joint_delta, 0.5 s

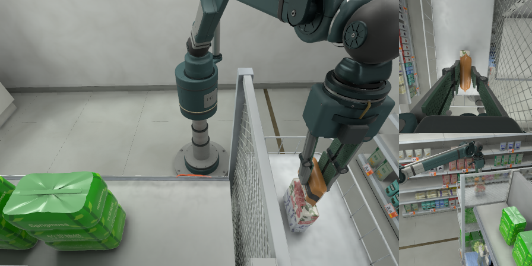R joints 28 43 83 -2 83 18, 982 -515 174, 8 -9 -99, -71 -70 0, 29. Torso joints 323. Camera 1020 -875 619, -52 44 -74, 68 73 -4

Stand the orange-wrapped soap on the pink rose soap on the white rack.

R501501517499491500495
